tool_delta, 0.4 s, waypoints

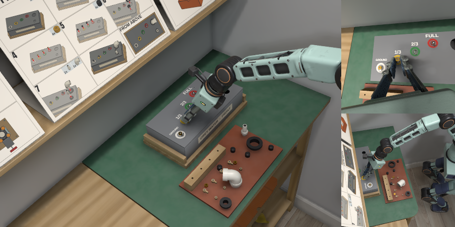R -33 951 913, -47 85 24, 45 -1 89, 17. Base. Camera 1871, -7 71 70, 100 10 0

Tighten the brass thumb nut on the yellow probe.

R504508500530501454500 B500500500
